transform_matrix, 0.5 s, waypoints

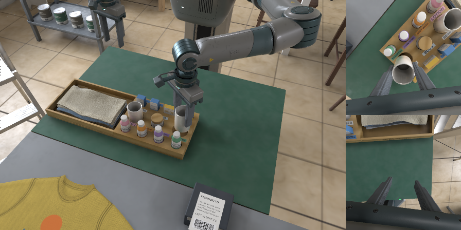R 428 -262 928, 0 0 -100, -18 -98 0, 66. L 672 146 882, 0 1 -100, -57 -82 0, 55. Camera 1239 329 1579, -61 -24 -76, -38 92 2
right matrix: 0.984 -0.177 0.001 0.428 -0.177 -0.984 -0.002 -0.262 0.001 0.002 -1.000 0.928; gripper: 0.066
left matrix: 0.820 -0.572 -0.002 0.672 -0.572 -0.820 0.006 0.146 -0.005 -0.004 -1.000 0.882; gripper: 0.055

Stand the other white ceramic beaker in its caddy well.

right matrix: 0.984 -0.177 0.001 0.428 -0.177 -0.984 -0.003 -0.262 0.001 0.003 -1.000 0.928
left matrix: 0.820 -0.573 -0.005 0.669 -0.573 -0.820 0.002 0.138 -0.005 0.002 -1.000 0.859; gripper: 0.050
